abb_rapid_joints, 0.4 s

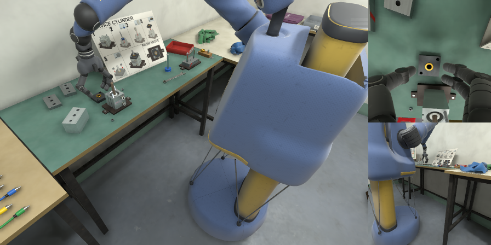R joints 128 -9 -124 88 -50 38 -72, 725 249 847, 1 0 -100, -15 -99 -1, 59, tips 0 -43 170, 15 38 169, -15 39 169. Torso joints 443. Base. Camera -19 752 1420, 33 -64 -69, -87 -49 4
MoveAbsJ [128.5,-8.8,-123.9,88.2,-50.1,38.2,-72.0], vmax, fine, tool0;
g_MoveTo 58.7;
Set_thumb [0.0,-42.7,170.1];
Set_index [15.2,38.3,168.6];
Set_middle [-15.2,38.7,168.9];
Set_torso [443.5];
Set_base [0.0,0.0,0.0];

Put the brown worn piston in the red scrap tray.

MoveAbsJ [133.8,-6.6,-119.2,92.6,-52.6,41.1,-69.6], vmax, fine, tool0;
g_MoveTo 34.8;
Set_thumb [0.0,-31.7,158.1];
Set_index [15.2,26.6,159.3];
Set_middle [-15.2,25.5,159.6];
